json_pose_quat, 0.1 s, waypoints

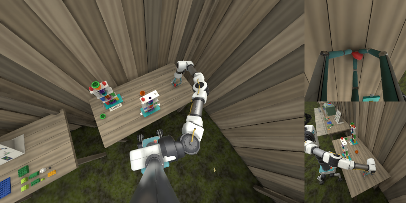R 662 -431 18, -12 2 -99, -98 19 12, 26, tips 0 -19 198, 17 9 198, -18 10 198. Base. Camera 113 -22 1083, 35 -8 -93, -23 -97 0
{"arm": {"position": [0.662, -0.431, 0.018], "rotation": [0.037, 0.636, -0.770, -0.046], "gripper": 0.026, "thumb": [0.000, -0.019, 0.198], "index": [0.017, 0.009, 0.198], "middle": [-0.018, 0.010, 0.198]}, "base": [0.000, 0.000, 0.000]}

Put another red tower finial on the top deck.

{"arm": {"position": [0.662, -0.431, 0.044], "rotation": [0.037, 0.637, -0.769, -0.045], "gripper": 0.011, "thumb": [0.000, -0.006, 0.194], "index": [-0.002, -0.001, 0.191], "middle": [0.002, 0.000, 0.191]}, "base": [0.000, 0.001, 0.000]}
